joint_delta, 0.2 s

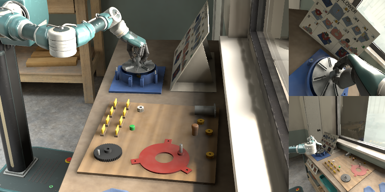R joints 90 27 -92 108 53 -76 74, 545 50 92, 1 -1 -100, 97 23 1, 14, tips 16 32 124, 24 62 125, 6 61 125, -10 43 56, -22 42 51. Torso joints 602. Base. Camera 1097 -1705 906, -25 84 -47, 96 27 -3

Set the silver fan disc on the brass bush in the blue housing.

R496504499502495509493486t503524491i497487495m499489495r499499501l501499501 B500500500
